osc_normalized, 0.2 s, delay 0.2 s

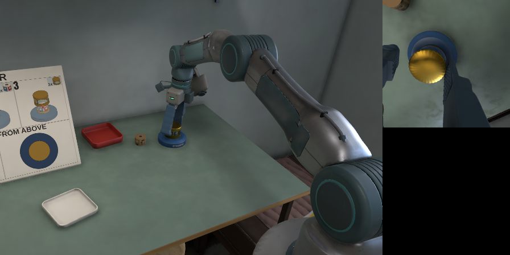R 773 -136 891, -1 0 -100, 52 -86 0, 74. Base. Camera -185 537 1553, 69 -53 -50, -56 -82 11

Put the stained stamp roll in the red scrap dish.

[0.007, 0.082, 0.078, -0.021, -0.075, 0.302, -0.15, 0.000, 0.000, 0.000]
